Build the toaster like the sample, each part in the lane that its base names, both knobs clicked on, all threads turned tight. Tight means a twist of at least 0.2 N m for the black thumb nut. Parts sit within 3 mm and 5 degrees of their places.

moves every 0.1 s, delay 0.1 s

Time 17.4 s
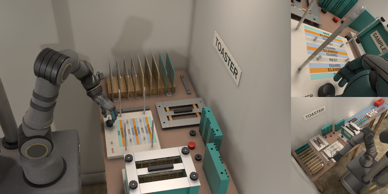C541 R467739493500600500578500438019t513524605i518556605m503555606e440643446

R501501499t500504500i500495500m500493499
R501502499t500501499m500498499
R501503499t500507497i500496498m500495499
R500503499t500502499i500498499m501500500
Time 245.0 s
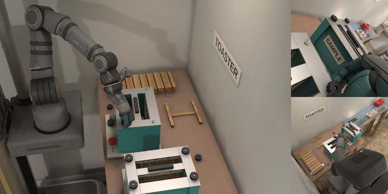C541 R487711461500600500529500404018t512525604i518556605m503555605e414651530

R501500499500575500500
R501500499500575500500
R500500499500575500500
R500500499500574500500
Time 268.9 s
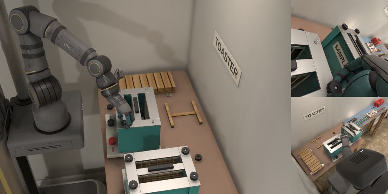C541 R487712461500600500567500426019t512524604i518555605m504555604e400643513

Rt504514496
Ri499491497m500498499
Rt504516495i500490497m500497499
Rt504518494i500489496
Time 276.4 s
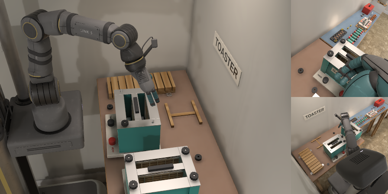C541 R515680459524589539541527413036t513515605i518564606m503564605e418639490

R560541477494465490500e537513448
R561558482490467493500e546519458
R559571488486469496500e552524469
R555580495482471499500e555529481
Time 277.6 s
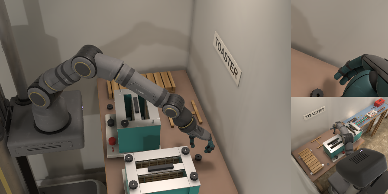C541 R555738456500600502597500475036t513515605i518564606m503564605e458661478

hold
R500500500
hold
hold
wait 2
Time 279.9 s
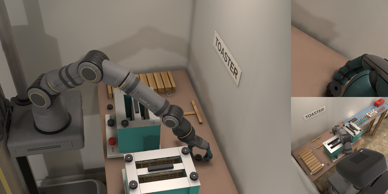C541 R554750456500600500597500476031t513517605i518561606m503561605e462665478

Rt500506499i499496499m500498499
Rt500511497i499494498m500498498
Rt501517495i499490497m500496498
Rm500495498
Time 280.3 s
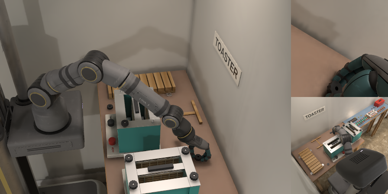C541 R554750457499600500597500476020t513524604i518556605m504557605e462665477

Ri500489496m500494498
hold
hold
R500498500i499490497
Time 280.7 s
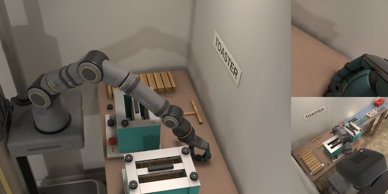C541 R554750457499600500597500476018t512524604i519554605m503556605e462665477

R500494500
R500483500500499500500
R498471503501497500500
R491459511501486500500
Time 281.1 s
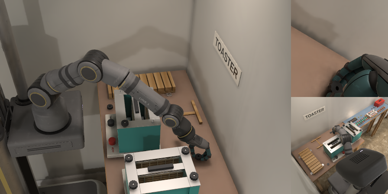C541 R554747457500600500597500476018t513524604i518555605m503556605e460664477

R482454521500475500500
R474457528500464500500
R470463534500458500500
R468468537501455500500
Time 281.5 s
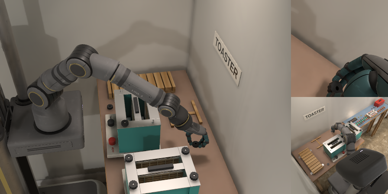C541 R548733463499600500600501505018t513524604i518555605m503556605e450655471

R468471538501454500500
R468471538501454500500
R468472537501454500500
R468472537501454500500t503516495m500496499
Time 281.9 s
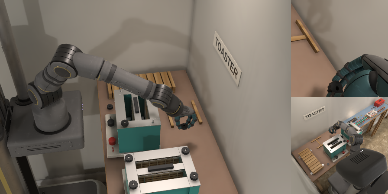C541 R537723475500600500584500554018t513524604i518555605m503556605e442652465

R468472537501454500500
R468472537501453501500
R467472537500453501500
R467472537500454501500
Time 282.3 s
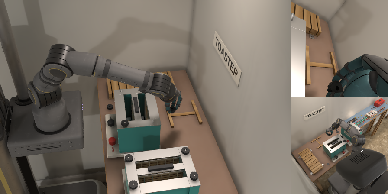C541 R526714487500600500545500589018t513525604i518555605m503556605e440652465

R468472538501454500500
R468472538501454501500
R468474537501454501500
R468479536500455501500
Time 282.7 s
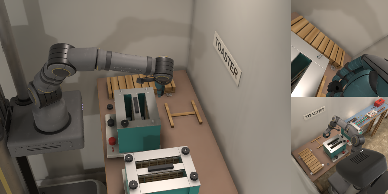C541 R514704499500600500493500600018t513525604i518555605m503556605e442652467

R470487534500458501500
R479502525501470501500
R488516514501482501500
R495517505
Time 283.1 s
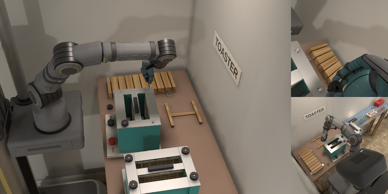C541 R505701510500600500451500587018t513525604i518555605m503556605e445653469

Rt501515495
R500503500
hold
hold
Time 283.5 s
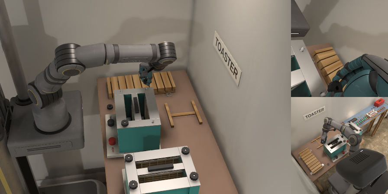C541 R504705510499600500448499585018t513525604i518555605m503556605e446653469

hold
hold
R499505496499500499500
R499509493
R499510494
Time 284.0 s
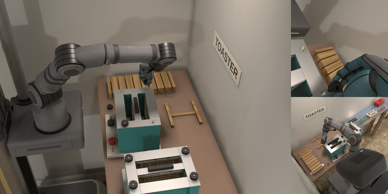C541 R504706509500600500448500585018t513525604i518555605m503556605e445653469

R500507498500500499500
R500505502
R501503503
R500503502
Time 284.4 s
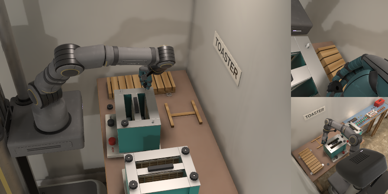C541 R504709509501600500448501585018t513525604i518555605m503556605e445653468

hold
R500502500
R501501500
R501502500
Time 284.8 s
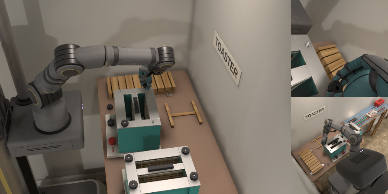C541 R504709509501600500448501585018t513525604i518555605m503556605e445653468

R501502500
R500502499
hold
hold
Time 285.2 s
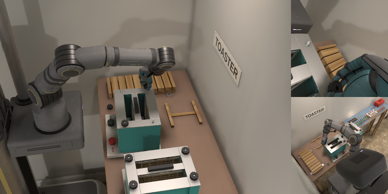C541 R504710509501600500448501585018t513525604i518555605m503556605e445653468

hold
R500502500t501516494i499488496m501495498
R500503500t501517494m501494498
R500504500500501500500
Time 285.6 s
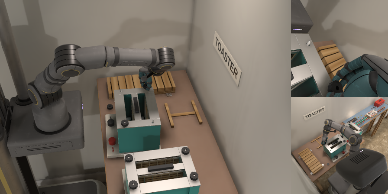C541 R504711509501600500448501585018t512525604i518555605m504556605e445653468

R501503500500504500500
R500502500500513500500
R500500500500524500500
R500500500500542499500
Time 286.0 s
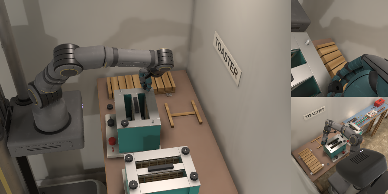C541 R504711509501600500459501591018t512525604i518555605m504556605e443651468

R500500501500557500500
R500500501500567500500t504518494
R500500501500571500500
R500501501500572500500
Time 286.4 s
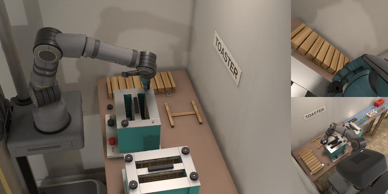C541 R504711510500600499528501596018t512525604i518554605m504556605e425641481

R501502500500573500500
R501501500500573500500e460516608
R501500500500572499500
R501500500500572499500e474550601
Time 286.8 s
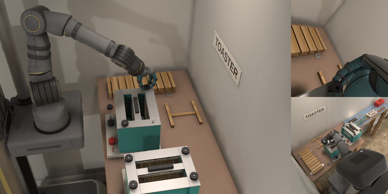C541 R504711510499600499591501542018t513525604i518555605m504556605e409643516

R501500500500572499500
R502500500500572500500e502581587
R502500500500572500500
R502501499500572500500e528571546
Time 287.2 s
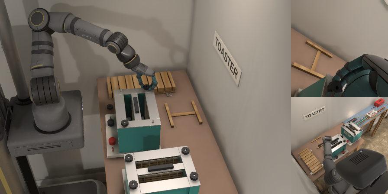C541 R504711511499600500592501461018t513525604i518555605m504556605e406667545

R502502499500573500500e534542522
R502501498500573500500e540517505
R502501498500573500500e548506496
R501501498499573500500e555502489
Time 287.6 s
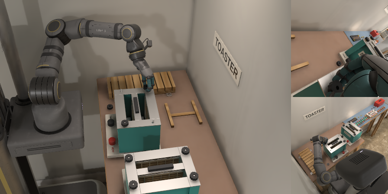C541 R504711510499600501532501405018t513525604i518555605m504556605e419678551

R501500498499569500500e556497482
R500500498500549500500
R500500498500527500500
R500500499501509500500
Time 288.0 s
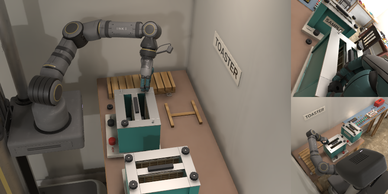C541 R505712510500600500469500405018t513524604i518554605m504555605e434677547

hold
hold
R500500499501498500500t502514496i499491498m500497499
R500500499501496500500t501505499i500497500m500499500
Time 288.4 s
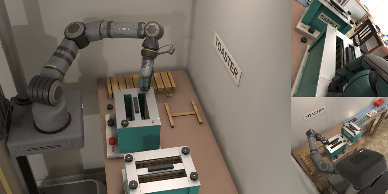C541 R505712510500600500467500406018t513524604i518554605m504555605e434677546

R500500499501492500500t500499500i500501500m500501500
R500499500501486500500t500499500i500501500
R501499500501468500500t500499500i500502500m500502500
R500498500500450500500t500499500i500503500m500503500
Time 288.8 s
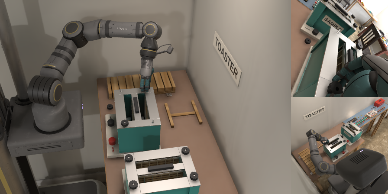C541 R505711510500600500482500402022t513522604i518556605m504557605e430676547

R500498500500436500500t500495500i500505500m500506500
R499497500500431500500t499494500i500505500m500504500
R500498500500430500500m500503500
R500499499500430500500t500498500i499502500
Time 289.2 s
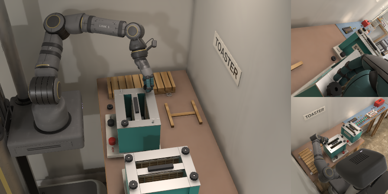C541 R505711510499600501555501417032t513517605i518561605m504561605e411664543

R500499499500430499500
R500499499499430499500
R500500499500430499500e492451405
R500503498499430500500
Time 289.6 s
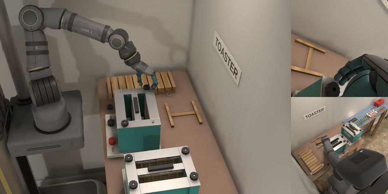C541 R504710510500600500599500483033t513516604i517562605m504562605e402644517

R501505498499430500500
R501504498499430500500
R502502499500430500500
R502499499500430499500
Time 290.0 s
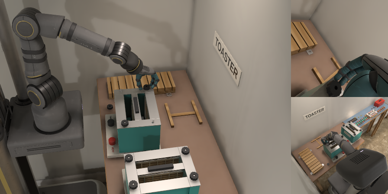C541 R504711510499600499580501560033t513516604i517562605m504562605e412638495

R501499499500430499500
R501499499500430499500
R500500499501430500500e556517468
R500500499501430500500
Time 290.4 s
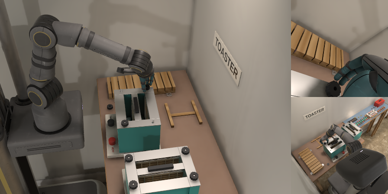C541 R504711510500600499511501599033t513516604i517562605m504562605e430641485

R500500498500430500500
R500501499500434500500
R500501499500453501500
hold
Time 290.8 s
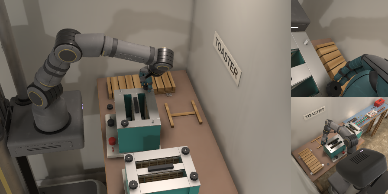C541 R504711510501600500440500580033t513516604i517562605m504562605e446650480

hold
R500500500
R500500500500500500500
hold
Rt500506500i500495500m500495500
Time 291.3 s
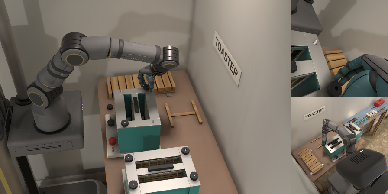C541 R504711510500600500434500575033t513516604i517562605m504562605e448651480

R501500500500502500500
R501500501500503500500i500495500
R501500501500504500500t500505500i500495500m500495500
R501500500500504500500t500501500i500499500m499500500
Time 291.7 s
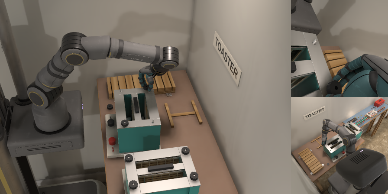C541 R504711510500600500436500577023t513522605i518557605m504557605e448651480

R501500500500504500500t500506499i500496499m500499500
R500500500500507500500t500509497i500494498m500499499
R500500500500512500500t501509497
R500499500500527500500t501511497i500492498m500497499
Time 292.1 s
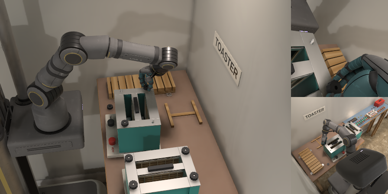C541 R504711510500600500442500582020t513523604i518556605m504555605e446650480

R500499500500547500500t501511497i499491498m500497499
R500499500500564500500t502512497m500497499
R500499500500573500500t502513497
R501499500500575500500t503514496i499491497
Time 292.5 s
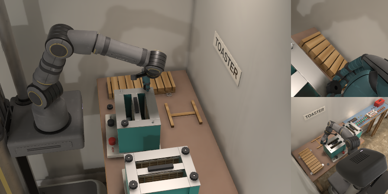C541 R504711510500600500502500600019t512523604i518555605m504554604e432642484

R501499499500575499500t503516495i500490497m500497499
R500500499500576499500t504518494i500489496
R500500499500576499500t504519494i499488496m500496499
R500499500500574499500i499488496e456504543
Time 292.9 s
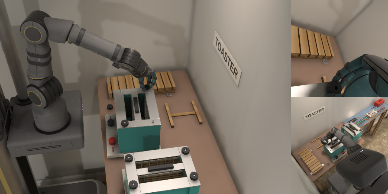C541 R504711510499600499579501561018t512524604i518555605m503554604e412638495

R501498500500571499500
R501498501500569499500e479520572
R501498501500570499500
R501499500500573500500e506552600
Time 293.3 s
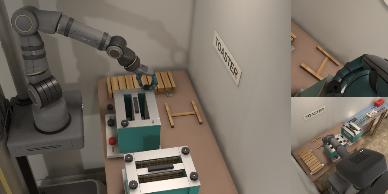C541 R504711510500600501599500484018t512524604i518556605m503555605e402644516

R502500500499575500500
R502501500499576501500
R501500500500576500500
R501500499500577500500
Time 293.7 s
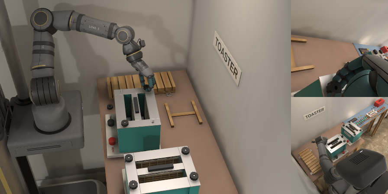C541 R504711510500600500551500414018t512524604i518556605m503554605e411664543

R501500499500577500500
R501500499500569501500t505517495i499487496
R500499499500547501500
R500499499
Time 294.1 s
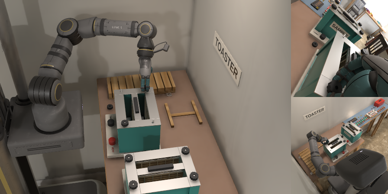C541 R504712510501600500474500403018t513524604i518555605m503554604e431675547

R500499500
hold
hold
R501499500501498500500t502512497i499492498m500498499
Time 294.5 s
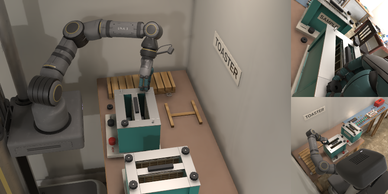C541 R504712510500600499467500405018t514524604i518555605m503554604e433676546

R501499500501496500500t500503500i500498500m500499500
R500498500500492500500t500499500i500501500m500501500
R500498500500486500500t500499500i500501500m500502500
R501498500500468501500t500498500i500502500m500503500
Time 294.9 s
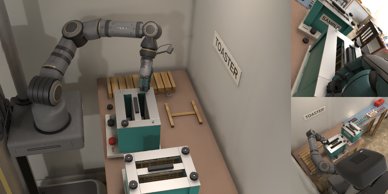C541 R504711510501600499474500403021t513522605i519557605m503555604e431675547

R501497500500450501500t500498500i500502500m500503500
R500497499500437500500t500495500i500505500m500506501e442472497
R499498499500432500500m500506501
R500499499500430500500i499503500
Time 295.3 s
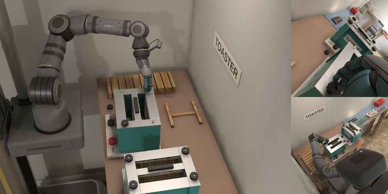C541 R504711510500600500537500407030t513518605i519561606m503560605e415667545

R500499499500430500500t499498500m500502500
R501499499500430499500
R501499499499430499500
R501500499499431499500e494453408
